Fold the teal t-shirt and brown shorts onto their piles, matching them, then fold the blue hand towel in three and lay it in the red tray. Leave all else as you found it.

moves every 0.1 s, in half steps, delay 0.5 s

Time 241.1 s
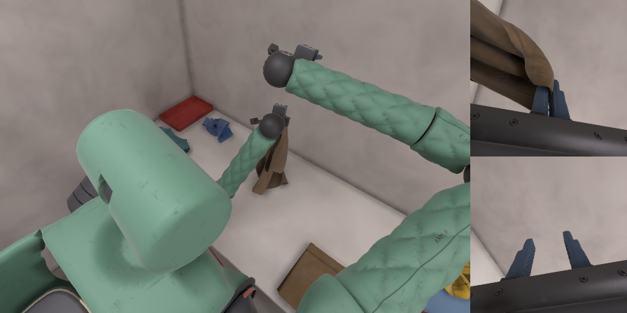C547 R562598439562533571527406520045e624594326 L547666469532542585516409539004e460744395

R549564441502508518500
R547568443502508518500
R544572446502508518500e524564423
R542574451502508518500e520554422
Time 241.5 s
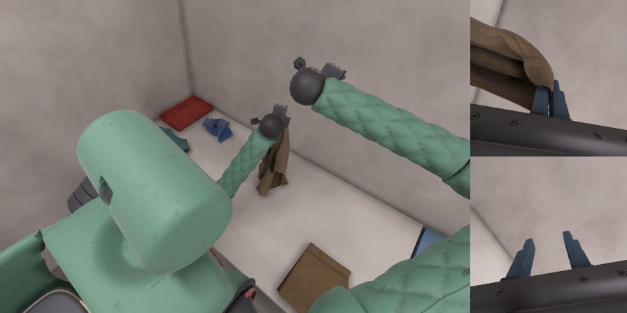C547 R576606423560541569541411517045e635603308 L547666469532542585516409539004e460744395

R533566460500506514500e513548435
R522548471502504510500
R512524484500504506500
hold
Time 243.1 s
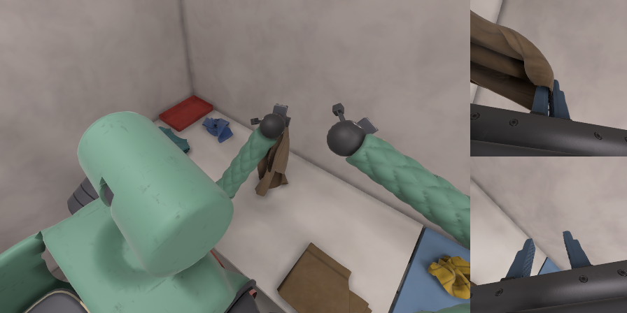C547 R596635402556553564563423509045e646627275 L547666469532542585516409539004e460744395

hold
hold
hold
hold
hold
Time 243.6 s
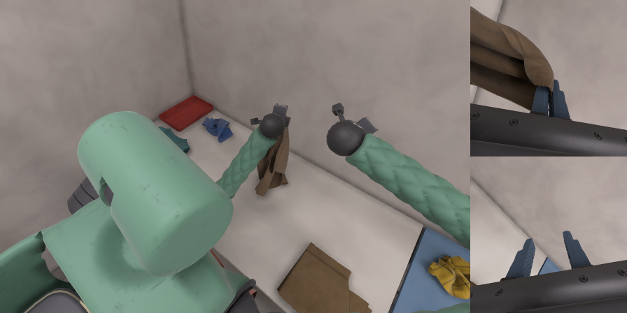C547 R596635402556553564563423509045e646627275 L547666469532542585516409539004e460744395

hold
hold
hold
hold
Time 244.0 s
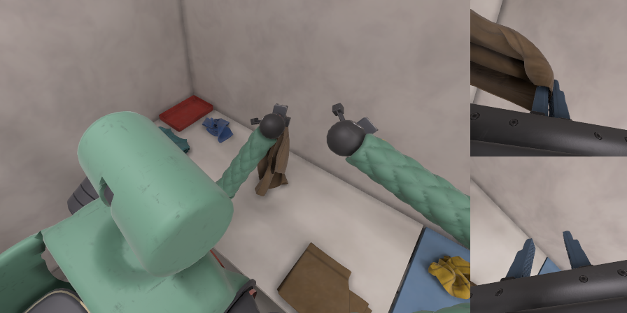C547 R596635402556553564563423509045e646627275 L547666469532542585516409539004e460744395

hold
hold
hold
hold
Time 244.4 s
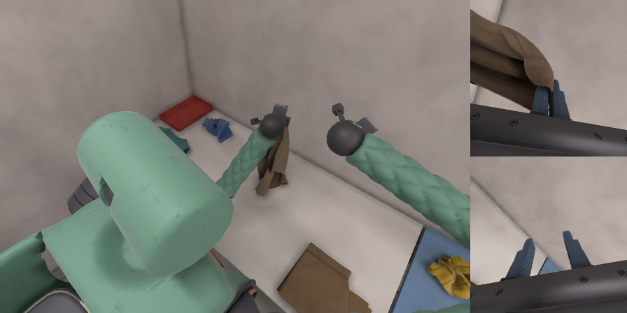C547 R596635402556553564563423509045e646627275 L547666469532542585516409539004e460744395

hold
hold
hold
hold
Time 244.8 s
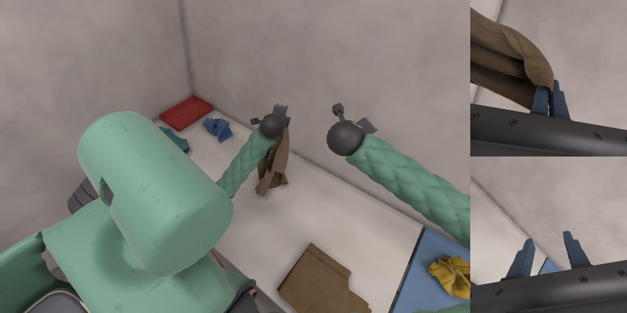C547 R596635402556553564563423509045e646627275 L547666469532542585516409539004e460744395

hold
R487520499507502504500
R477546500514504508500
R469574501519504512500
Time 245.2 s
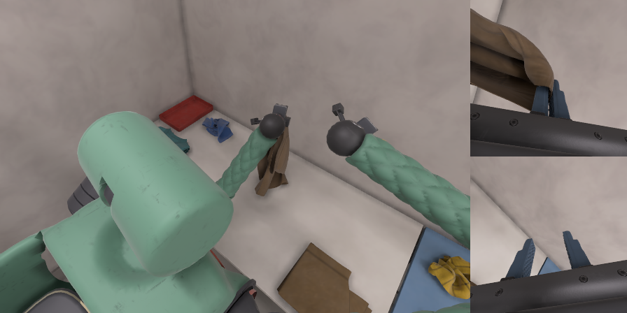C547 R596635402556553564563423509045e646627275 L547666469532542585516409539004e460744395

R462590502524506515500e496580499
R455596504526506517500e492586503
R455594506526506517500e487592504
R455592509526506517500e485594505
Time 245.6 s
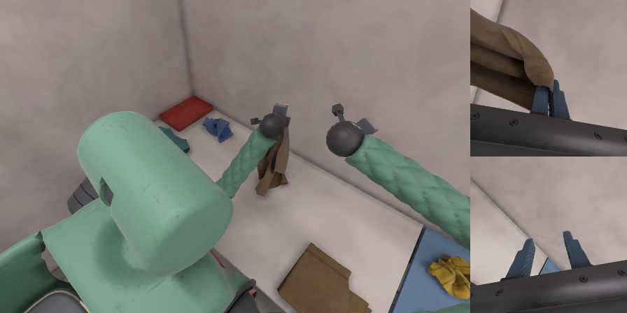C547 R595636402555552565564424507045e646629275 L547666469532542585516409539004e460744395

R452596509527506518500e479598505
R452592512526506519500e475598506
R452596515524506521500e469600506
R452592518524504521500e465596505
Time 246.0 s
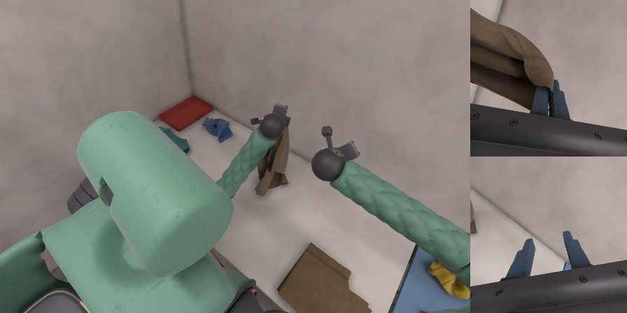C547 R588655403553547571572431491045e645645275 L547666469532542585516409539004e460744395

R448592519523504522500e462594505
R447592521522504524500e458592509
R445588522522504521500e455588509
R444590526523504522500e451588511
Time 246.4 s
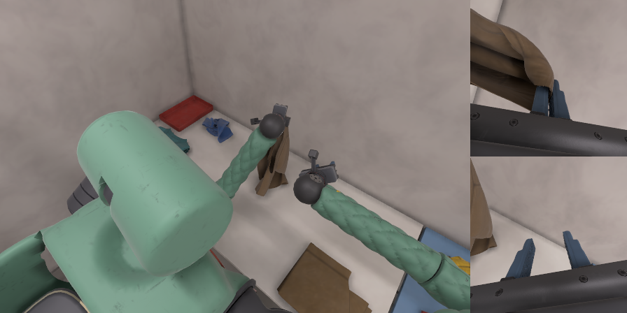C547 R578676405550539577580446475045e640665277 L547666469532542585516409539004e460744395

R445584528522504524500e448582511
R441586529520504522500e444584512
R444580529519504521500e442576514
R455564523516504518500e454558511
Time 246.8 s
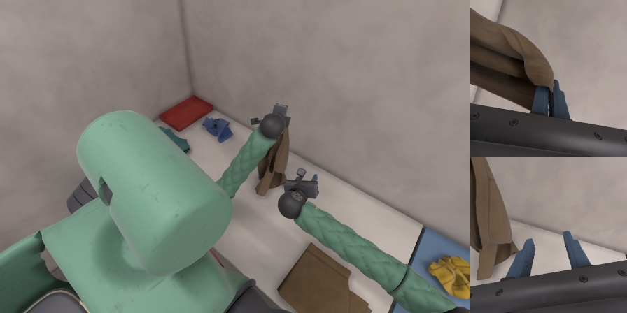C547 R568697410547534582587465464045e632686279 L547666469532542585516409539004e460744395

R468542516513502513500
R483518509
hold
hold
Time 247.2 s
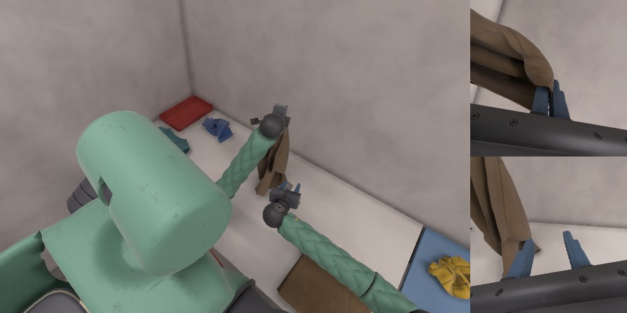C547 R556717416545528585589487457045e620706281 L547666469532542585516409539004e460744395

hold
hold
R496498499
R494498503
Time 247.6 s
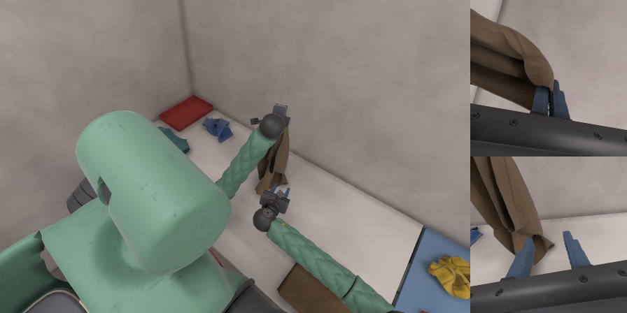C547 R549728420544524587589500455045e613715283 L547666469532542585516409539004e460744395

R493498504
hold
hold
hold
hold
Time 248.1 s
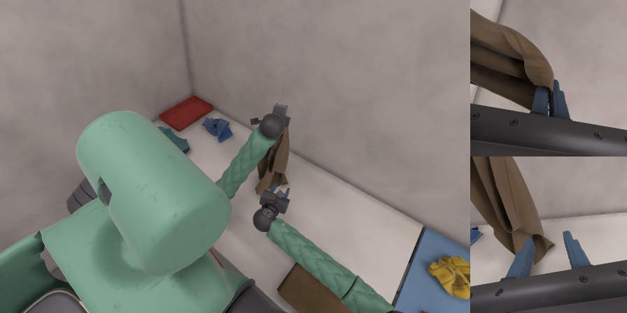C547 R549728420544524587589499455045e613715283 L547666469532542585516409539004e460744395

hold
Le489494517
Le471486542
L496496501499500499500e461480557
Le460478561
Le461476560
Le461474557
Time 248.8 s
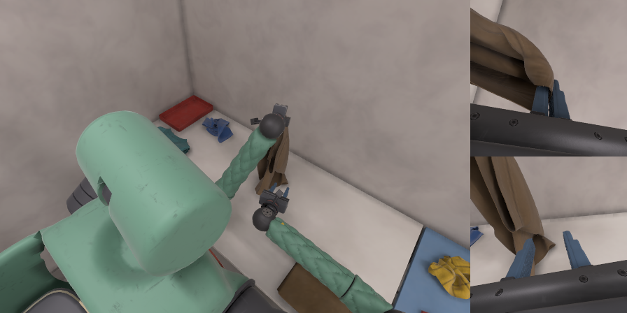C547 R549728421544524587589499455045e612716283 L547666469532542585516409539004e460744395

Le466472553
hold
hold
hold
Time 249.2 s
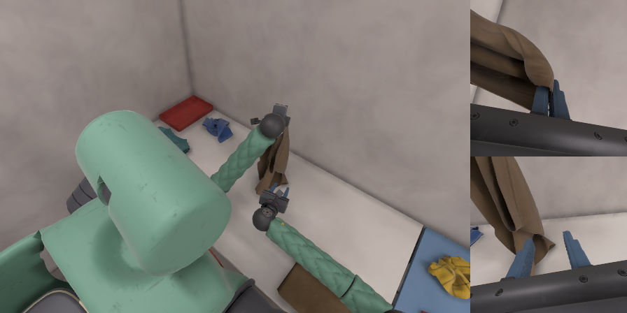C547 R549728421544524587589499455045e612715283 L547666469532542585515409539004e452740405

hold
hold
hold
hold
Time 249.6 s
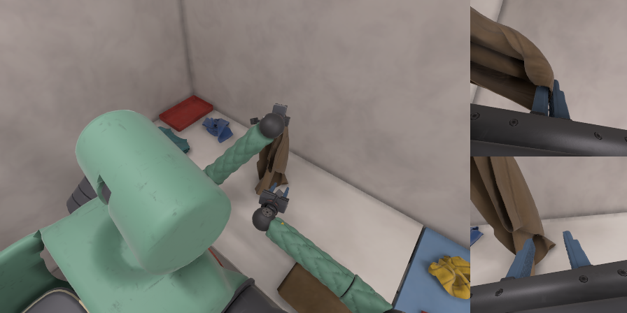C547 R549728421544524587589499455045e612715283 L547666469532542585515409540004e445735415

hold
hold
hold
R492492506500502500500
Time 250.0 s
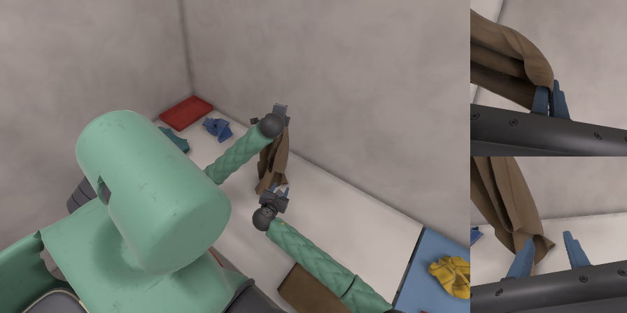C547 R549728421544524587589499455045e612715283 L547666469532542585515409540004e445735415

R480486514499504501500
R469482526499506501500e477510550
R467480535499508501500e470510563
R467480540497510500500e464512566
R468480542497510500497e460512567
R474482544497512503500e459510566
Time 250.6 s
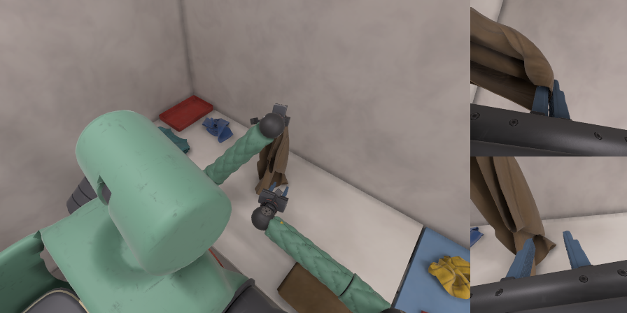C547 R548727422545524586589500454045e611716284 L547666469532542585515409540004e445735415

R481486546497512503500e460506561 L499496496
R497494547499512501500e468502553
R511500549499510501500e478498543
R522506546e489494528
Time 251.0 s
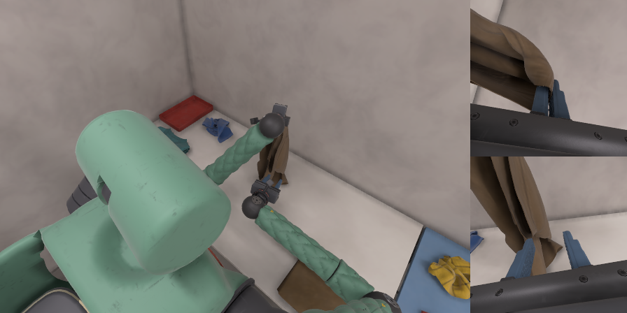C547 R541723430550526583586499449045e605719296 L547666469532542585515409540004e445735415

R528512541e497490517
R522512527e502492510
R516506518
R509502508
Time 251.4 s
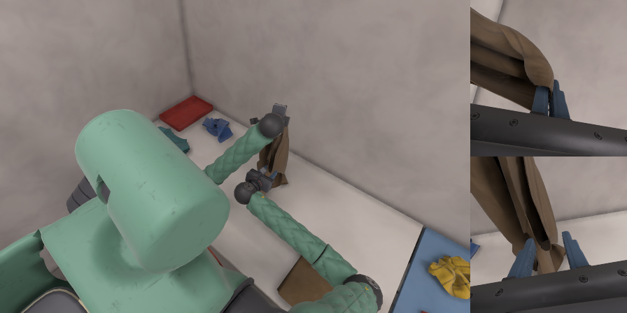C547 R539722441557529577581500441042e596720309 L547666469532542585515409540004e445735415

hold
hold
hold
hold
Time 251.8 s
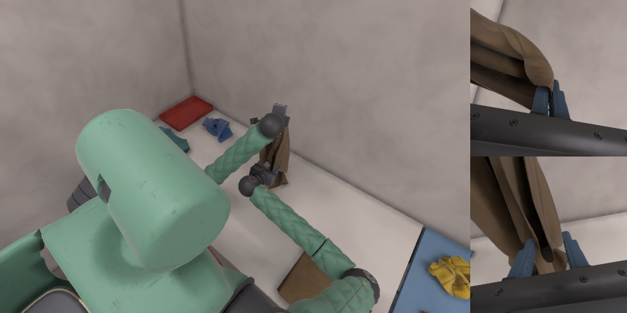C547 R544725449557529577580500440042e595719314 L547666469532542585515409540004e445735415

hold
R503496494
hold
hold
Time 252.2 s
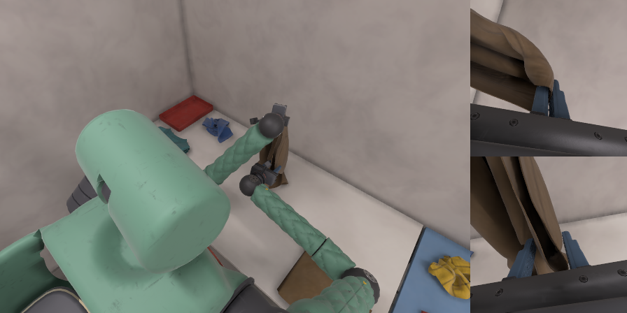C547 R544725450557529577580500440042e595719314 L547666469532542585515409540004e445735415

hold
hold
hold
hold
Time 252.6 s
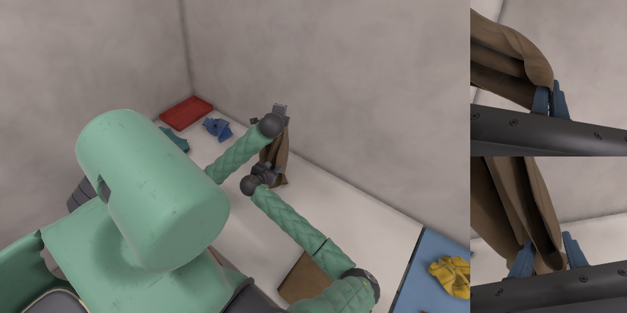C547 R545725450557529577580500440042e595719314 L547666469532542585515409540004e445735415

hold
hold
hold
hold
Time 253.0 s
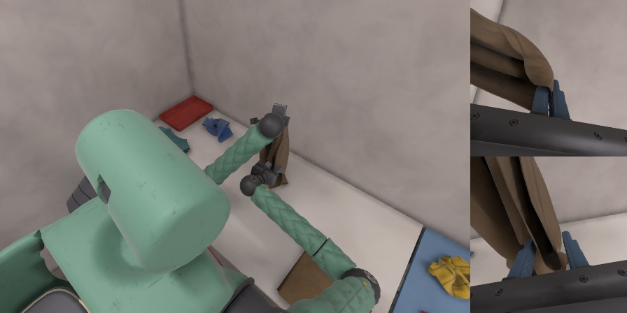C547 R545725450557529577580500440042e596719314 L547666469532542585515409540004e445735415

hold
hold
hold
hold
